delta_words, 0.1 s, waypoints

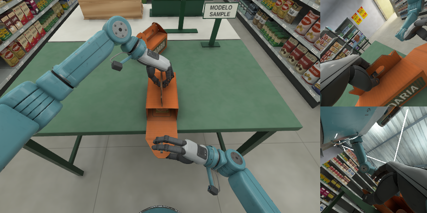R 1 433 163, -93 31 18, -31 -95 6, 52, tips 15 13 125, 21 80 125, 4 81 125. L 5 377 393, 11 99 0, -99 11 1, 1, tips 15 -41 122, 21 -57 124, 4 -57 124. Base. Head 0 53. Camera 467, 0 79 61, 100 0 0

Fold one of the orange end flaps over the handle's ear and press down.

R up 70 away 24 tipaway 0 open 1t500500500i500500500m500500499 L down 3 tipaway 0 close 1t500497499i501503499m500502499 B500500500 E499500
